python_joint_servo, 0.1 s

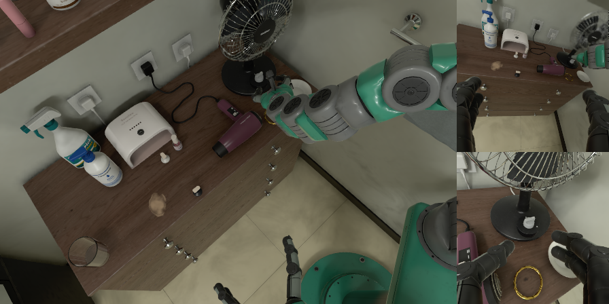R joints -10 8 12 29 78 -20 21, 669 -411 151, 44 -69 -58, -72 -65 24, 48, tips 0 -33 146, 12 32 147, -12 32 147. L joints 16 -5 27 36 -11 6 59, 500 109 329, 66 -56 -50, -50 -82 26, 126, tips 0 75 145, 12 -74 147, -12 -74 147. Camera 497 150 903, 23 -37 -90, -90 -42 -6
right.servo_j([-0.172, 0.140, 0.215, 0.503, 1.367, -0.353, 0.363])
right.gripper.move(0.048)
right.move_thumb(0.000, -0.033, 0.146)
right.move_index(0.012, 0.032, 0.147)
right.move_middle(-0.012, 0.032, 0.147)
left.servo_j([0.279, -0.092, 0.464, 0.628, -0.187, 0.100, 1.029])
left.gripper.move(0.126)
left.move_thumb(0.000, 0.075, 0.145)
left.move_index(0.012, -0.074, 0.147)
left.move_middle(-0.012, -0.074, 0.147)

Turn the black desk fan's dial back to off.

right.servo_j([-0.244, 0.191, 0.240, 0.452, 1.413, -0.394, 0.401])
left.servo_j([0.277, -0.092, 0.464, 0.627, -0.187, 0.101, 1.028])
